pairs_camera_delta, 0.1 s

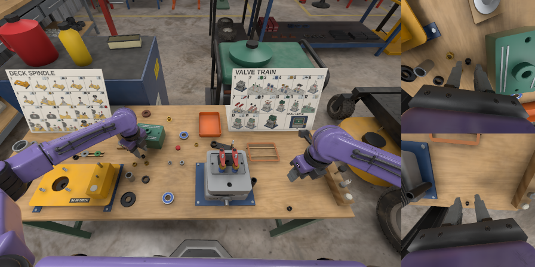R 336 148 618, 0 60 80, 97 -21 16, 31. L -262 79 772, 0 60 80, 50 -70 52, 31. Base. Camera 715, 0 -60 -80

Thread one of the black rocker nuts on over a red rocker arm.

L: position x=-1 y=+10 z=+13 rotation rx=+0.0 ry=-1.2 rz=-1.6 | base forward=+0 left=+0 turn_left=+0.0
